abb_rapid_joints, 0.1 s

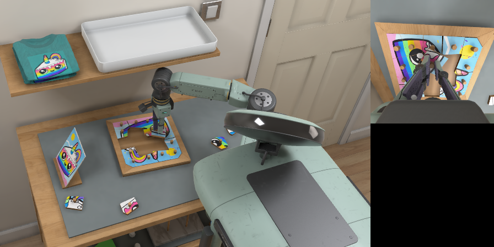R joints 46 109 -88 102 -71 89 -32, 716 55 75, 0 -1 -100, -100 4 0, 9. Torso joints 584. Base. Camera -505 615 1463, 62 -34 -71, -40 -91 9
MoveAbsJ [46.4,109.2,-87.8,102.0,-71.1,88.7,-31.8], vmax, fine, tool0;
g_MoveTo 9.4;
Set_torso [583.6];
Set_base [0.0,0.0,0.0];

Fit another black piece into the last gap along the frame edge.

MoveAbsJ [40.2,108.8,-88.1,100.0,-71.2,88.7,-5.0], vmax, fine, tool0;
g_MoveTo 6.9;
Set_base [0.0,0.1,0.0];
